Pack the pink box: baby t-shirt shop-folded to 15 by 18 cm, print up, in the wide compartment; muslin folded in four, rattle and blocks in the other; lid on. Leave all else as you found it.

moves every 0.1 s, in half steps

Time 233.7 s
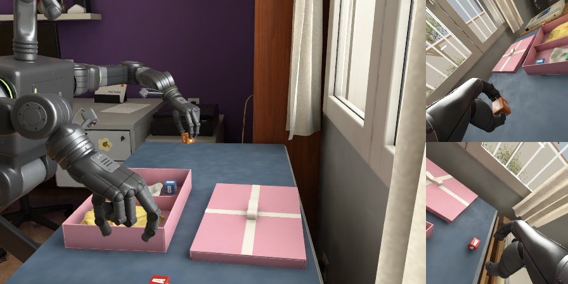C516 R463579394505600499597495478055t515512624i524581625m506583625r490540566l479539560e359531402 L477586570518597483432525569028t515475624i524432625m507432625r490458556l478458551e416543665

R519508512498500492500t500504500m500499500 L483496426498474499500
R519508512498500492500t501515498i499491499m500494499r500500498l500500498 L485498427498474499500
R517510511498500492500t500504500i500498500m500498500r500500499l500500499 L483498426498474499500e584516427
R515510510498500492500t500497500i500502500r500500501 L482498427500474500500e584516418
R514510509498498492500t499492501r500500501l500500501 L482496427500474500500e582512410
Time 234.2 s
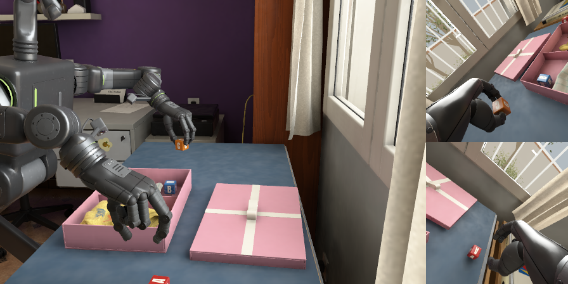C516 R469582396513599498597487478044t515519624i524577625m506578625r490540565l479539559e361531402 L474586550522597487418526551028t515475624i524432625m507432625r490458556l478458551e437547649

R511512509498500492500i500502500 L482498427498476499500
R509512508498500492500 L484498428499476497500
R509512508496500491500 L483500430500474500500
R507514507496500491500 L484500431502474501500
R506514506498500492500 L484500431500476500500e538508382
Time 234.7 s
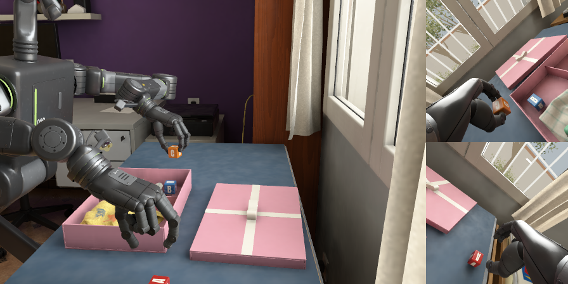C516 R472586398520598495596479479050t515514624i524579625m506579625r490540566l478539560e361532402 L470586531525597492408526531028t515475624i524432625m507432625r490458556l478458551e454552620

R504512505498500492500 L483500433500478500500e529506386
R504512505498500492500 L485502429500480500500e520506385
R501516506499498494500 L487506426500482500500e511510389
R501514506 L491512421501486498500e500512394
R502516504 L495522426501488498500e495516407
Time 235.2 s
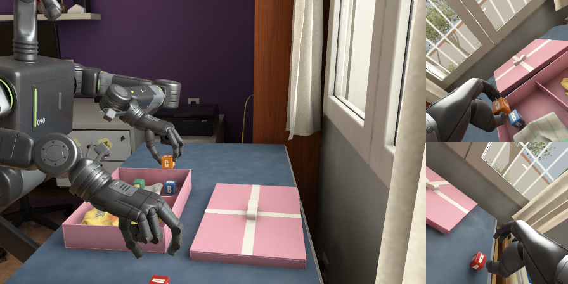C516 R473591399525597495595474480050t515514624i524579625m506579625r490540566l478539560e361534402 L467588511526597496405526515028t515475624i524432625m507432625r490458556l478458551e458554591

R502518504 L497532444498492499500e492518434
R501522503 L500540469498494499500
R500518504 L502544489
R500516504 L500548500t503483496i499508498m499508497r500499500
R501512503 L499546502
